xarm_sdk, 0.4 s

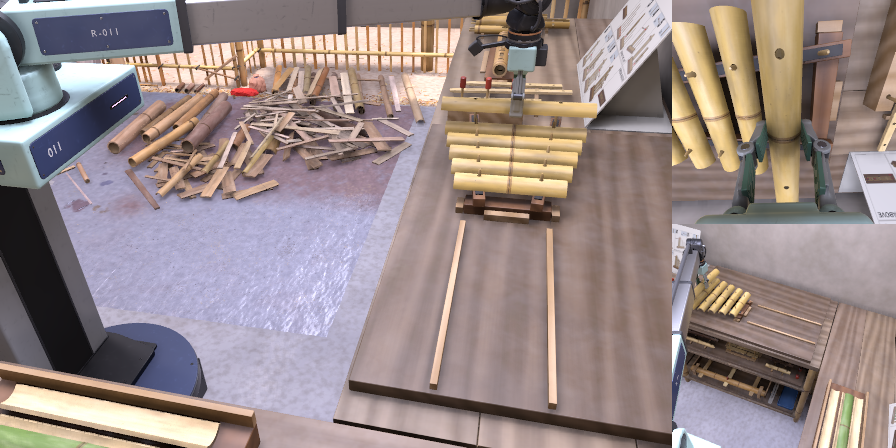R 905 412 129, 0 0 -100, 0 100 0, 41. Camera 889 -838 670, -25 79 -56, 96 26 -6
arm.set_servo_cartesian([904.6, 411.8, 129.3, -179.9, 0.1, 179.8])
arm.set_gripper_position(361)

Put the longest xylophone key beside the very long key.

arm.set_servo_cartesian([903.2, 463.6, 116.4, -180.1, 0.1, 179.9])
arm.set_gripper_position(13)
